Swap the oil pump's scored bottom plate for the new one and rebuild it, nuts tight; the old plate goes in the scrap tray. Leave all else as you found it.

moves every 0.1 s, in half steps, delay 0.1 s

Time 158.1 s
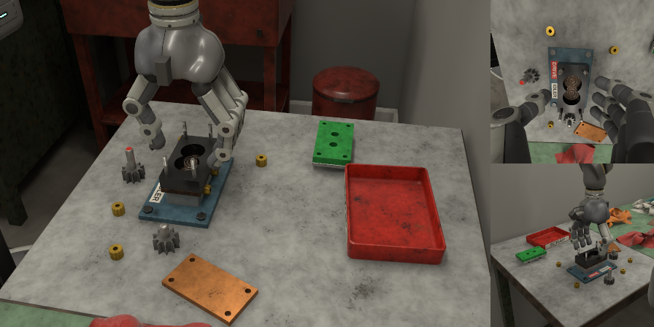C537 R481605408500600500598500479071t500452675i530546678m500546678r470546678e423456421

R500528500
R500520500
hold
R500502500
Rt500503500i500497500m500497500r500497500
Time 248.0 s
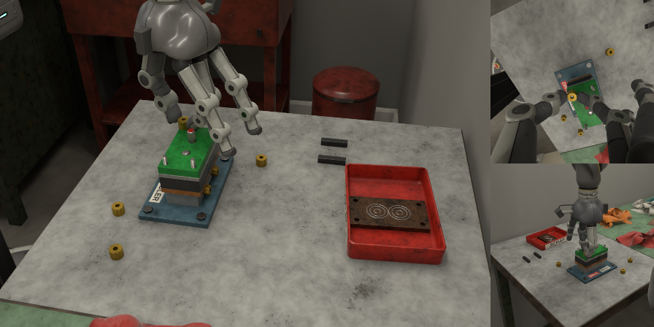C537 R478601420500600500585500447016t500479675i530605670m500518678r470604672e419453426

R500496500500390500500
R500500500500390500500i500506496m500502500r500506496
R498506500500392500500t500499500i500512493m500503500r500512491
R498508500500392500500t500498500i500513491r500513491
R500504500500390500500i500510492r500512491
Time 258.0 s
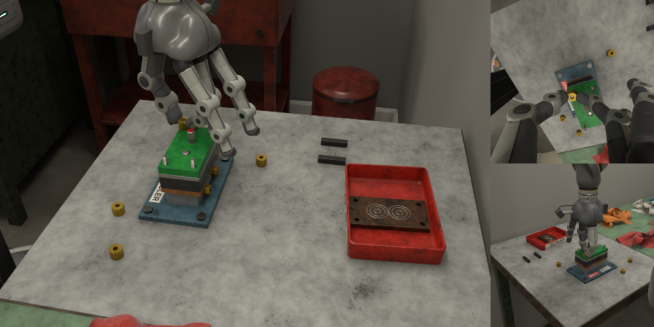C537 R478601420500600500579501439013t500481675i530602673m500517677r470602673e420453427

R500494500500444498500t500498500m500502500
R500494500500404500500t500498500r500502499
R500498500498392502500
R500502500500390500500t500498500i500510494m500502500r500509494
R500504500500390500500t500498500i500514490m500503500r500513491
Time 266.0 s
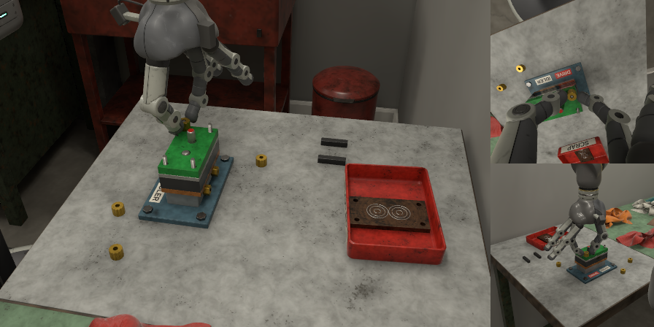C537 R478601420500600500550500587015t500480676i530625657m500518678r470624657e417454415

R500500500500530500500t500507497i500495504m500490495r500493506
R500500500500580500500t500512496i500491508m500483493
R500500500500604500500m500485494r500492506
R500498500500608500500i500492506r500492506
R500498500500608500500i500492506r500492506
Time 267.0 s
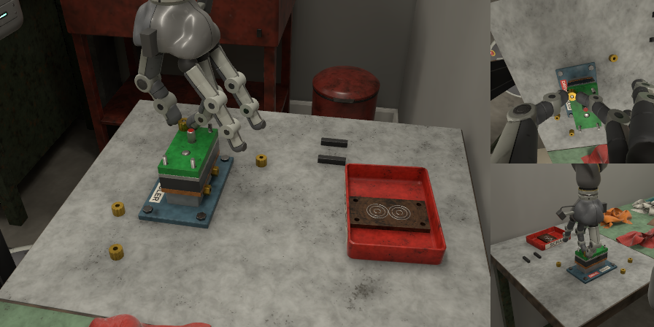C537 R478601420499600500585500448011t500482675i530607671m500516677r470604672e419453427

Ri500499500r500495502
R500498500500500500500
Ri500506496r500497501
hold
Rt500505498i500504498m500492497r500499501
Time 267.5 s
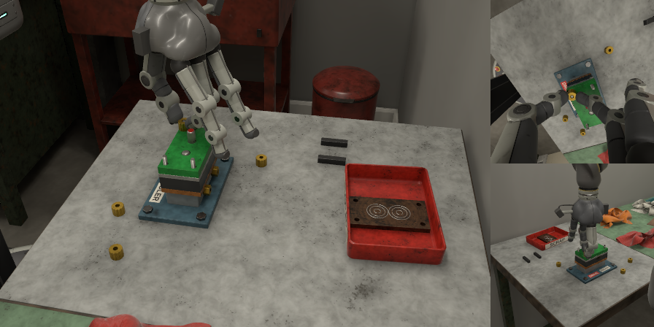C537 R478601420500600500579500439011t500482675i530602674m500516677r470596675e419453428

Rt500501500i500499500m500499500r500502499
R500496500500478500500t500499500i500499501m500501500r500502499
R500494500500434500500t500497500i500498501m500502500e491498477
R500496500500402500500i500496502m500502500
R500502498500390500500i500497502
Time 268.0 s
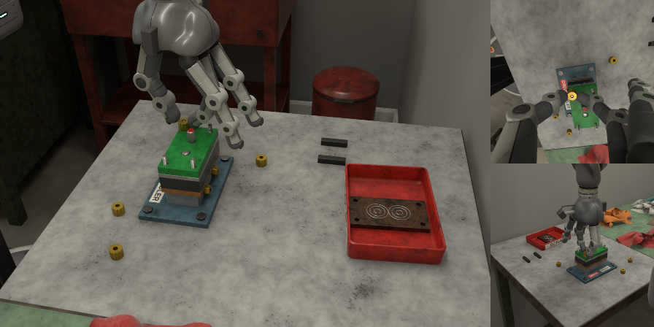C537 R478600420500600500595500469015t500479675i530601674m500518677r470598675e419453426

R500506500500388500500t500498500i500511493m500502500r500512493
R500504500500390500500t500498500i500514491m500502500r500517490
R500502500500392500500t500504501i500522483m500497501r500525483
R498500500500392502500t500503499i500518486m500496499r500516488
R498500500500402502500t500503500i500514488m500498500r500510492
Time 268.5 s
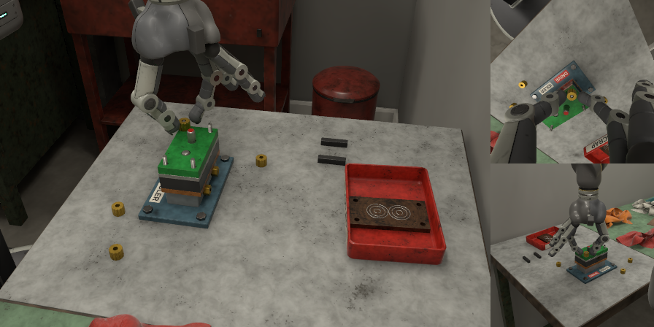C537 R478601420500600500565500576015t500479676i530617664m500518678r470621660e417454416

R500500500500442500500t500503499i500507494m500496499r500503498
R500500500500494500500t500508497i500501499m500488495r500495504
R500500500500550500500t500512495i500497503m500480491r500493506
R500500500500592500500t500512495i500493506r500490508
R500498500500608500500t500512495i500492506m500481492r500494504
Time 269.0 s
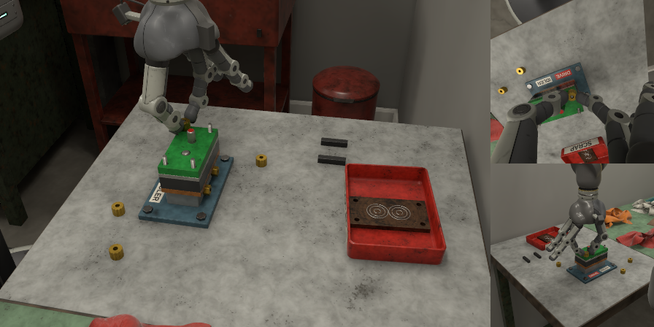C537 R478601420500600500566500575011t500482675i530618663m500516677r470616665e418454415

R500498500500610500500i500493505r500496503
R500500500500610500500i500496503r500499501
R500500500500608500500i500499501r500501499
R500498498500610500500
R500498498498610500500
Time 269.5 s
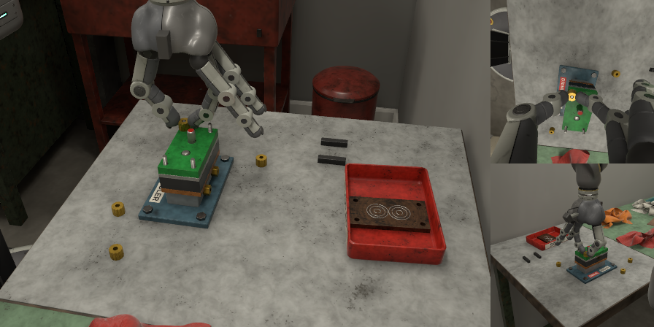C537 R478601420500600500598500479010t500482675i530608670m500516677r470608670e419453423

R500500500498574500500r500496502
R500500500500528498500r500494503
hold
Ri500499500r500494503
Rt500510496m500485494r500495502
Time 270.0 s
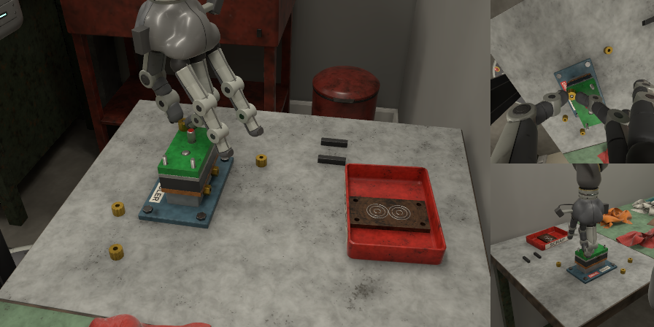C537 R478601420500600500579500439010t500482675i530608670m500515676r470603673e419453428

Rt500504499i500501500m500494498r500499500
Rt500499500i500501500m500501500r500503498
Rt500498500m500502500
Rt500497500m500503500r500503499
hold
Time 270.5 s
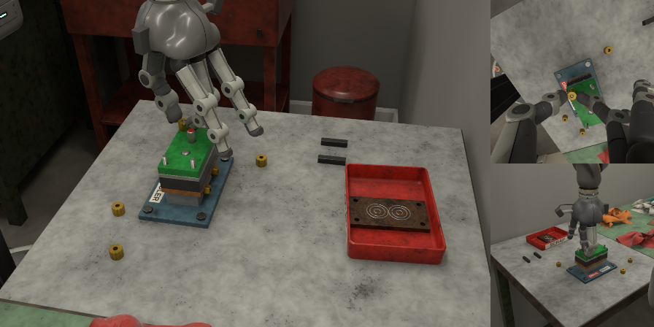C537 R478601420500600500579500439015t500479675i530608670m500518677r470602672e419453428

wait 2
Ri500502498m500501500r500502499
R500494500t500498500i500508494m500502500r500511493
R500484500i500509493m500503501r500515490
R500474500t500498501i500512491r500514490
R500468500500498500500i500510492m500502501r500510492
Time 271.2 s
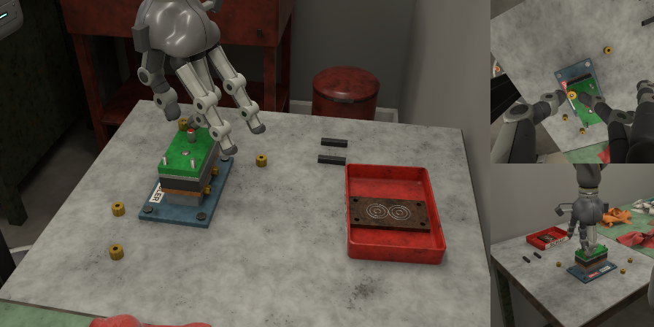C537 R478600420500600500579500439021t500477675i530614666m500521677r470613667e418452428

R511464502500476502500i500507494r500507494
R525462503500448502500t500499500
R539472501500424500500i500502498
R546488504500406500500i500504497
R548502505500400500500
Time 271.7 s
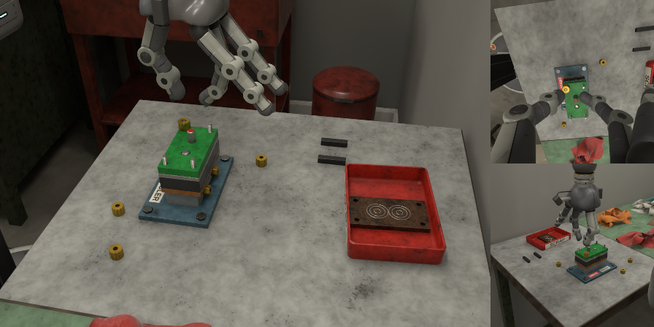C537 R483590421500600500596500472024t500475676i530622660m500522678r470624658e414450427

R550510505500398500500i500502498
R548518505500398500500
R548524505500398500500e542534460
R550536505500398500500
R550548505500402500500
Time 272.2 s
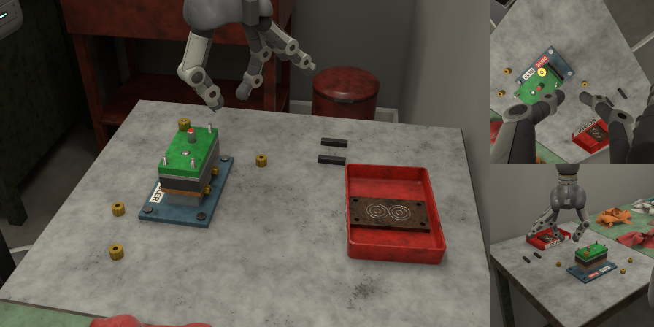C537 R497594422499600500576501565024t500475676i530625657m500522678r470624658e425458418

R540556505500418498500
R528558504502442498500
R515548501502466498500
R506538499500486498500
R502520502500496498500
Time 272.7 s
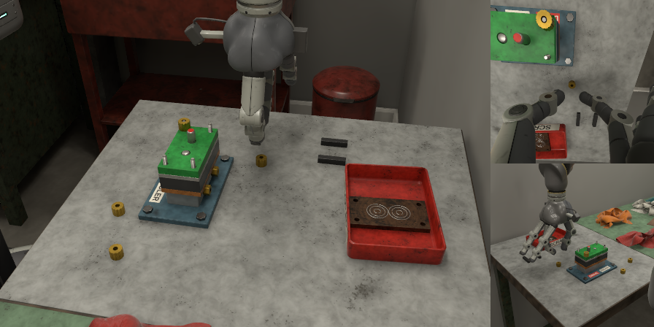C537 R507608423499600500519500598024t500475676i530625657m500522678r470624657e437470410

hold
R500500498
R500500498
hold
R500516500
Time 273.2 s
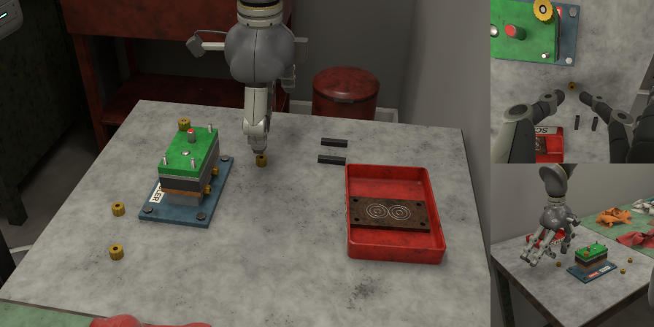C537 R507611423500600500517500599024t500475676i530625657m500522678r470624657e439471410

R500534500
R500540498
R500536498
R498526500
R498518502
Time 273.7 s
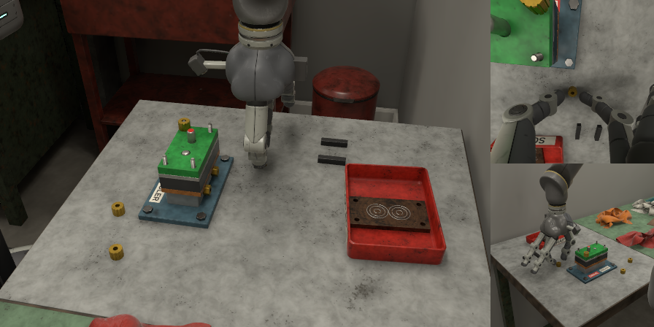C537 R507619423500600500517500599024t500475676i530625657m500522678r470624657e443476409

R500508500
R500502500
Rt500502500m500498500
Rt500505500m500495500
hold
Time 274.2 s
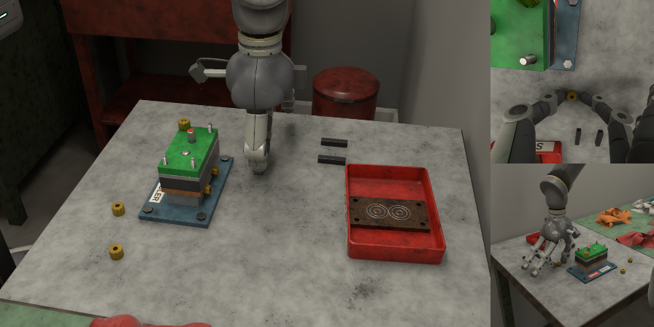C537 R507621423500600500517500599023t500475676i530625657m500522678r470624657e444477410

Rt500505500m500495500
Rt500502499m500497499
Rt500506498i500495504m500491497r500496503
Rt500510496i500493506m500485493r500493506
Rt500511496i500493506m500483493r500492506
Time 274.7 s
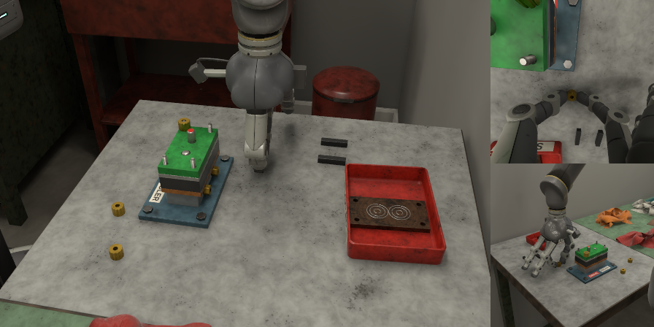C537 R507621423500600500517500599013t500480675i530622659m500516678r470622659e444477410

Ri500492506r500492506
Ri500492506r500492506
Ri500492506r500492505
Ri500492505r500492505
Ri500492505m500485494r500492505
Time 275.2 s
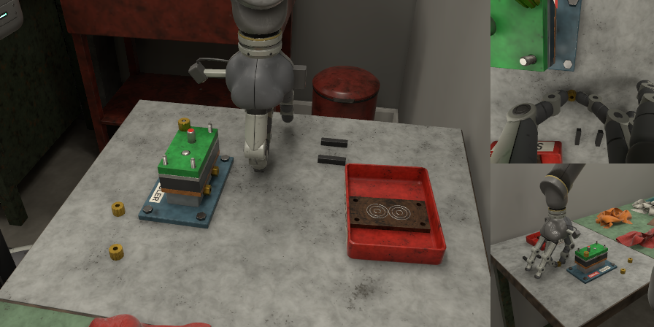C537 R507621423500600500517500599011t500481675i530611668m500515677r470609669e444477410

Ri500492505r500492505
R500494500i500492504r500492505
R500486500
R498468498500498500500
R498450498500494500500i500496502r500499500
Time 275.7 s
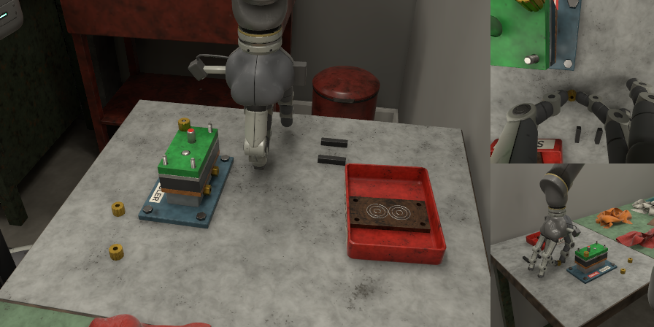C537 R507619423500600500517500599011t500481675i530599675m500515677r470599675e443476410

R491434498500478500500
R483424496500460500500
R474426494500438502500r500498501
R465436489500420502500
R460452488500410500500
